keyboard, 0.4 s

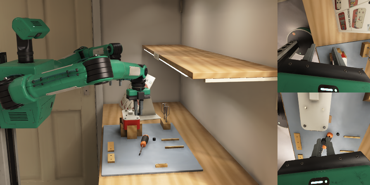R -5 424 1493, -1 100 1, 94 0 34, 14. L -144 340 1838, -1 100 0, 97 1 -24, 50. Base. Camera 577, 0 21 98, 100 1 0

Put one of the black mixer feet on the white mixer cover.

R> a51 f2 w63 x14
